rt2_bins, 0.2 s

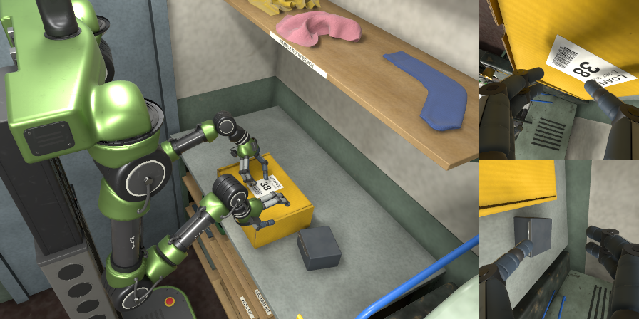R 479 -173 1078, 88 2 -47, 47 2 88, 68, tips 0 -43 145, 12 42 147, -12 42 146. L 526 34 1014, 0 -69 -72, 94 25 -24, 53, tips 0 42 146, 12 -27 147, -12 -27 147. Base. Camera 17 -794 1975, 35 66 -67, 90 -45 2

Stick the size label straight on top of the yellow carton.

0 128 128 128 128 128 128 113 128 128 128 128 128 128 128 128 128 128 152 141 128 128 128 171 128 120 128 128 128 128 128 128 128 128 128 128
